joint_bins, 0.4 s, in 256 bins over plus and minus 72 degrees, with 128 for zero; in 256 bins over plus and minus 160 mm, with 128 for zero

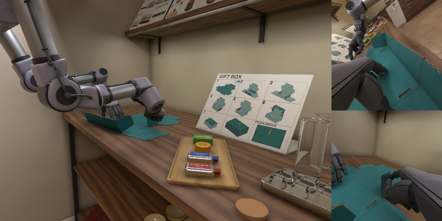R joints 8 0 88 46 -57 -24, 540 -118 35, 7 53 -85, 91 31 27, 0, tips 33 77 94, 27 111 121, 5 40 64, -11 37 59, -27 36 55. L joints 17 -7 83 31 -96 -84, 479 114 17, 3 -1 -100, 0 100 -1, 96, tips 15 12 123, 26 -106 124, 5 -105 126, -16 -106 122, -40 -102 103. Torso joints 658. Base. Camera -102 -837 266, 72 67 -18, 69 -73 1

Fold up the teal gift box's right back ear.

140 119 113 111 117 99 0 128 128 128 127 124 129 128 128 128 128 128 128 128 128 128 128 128 128 128 128 128 232 128 128 128 128 128 128 128 127 128 128 128 128 128 128 128 128 128 128 128
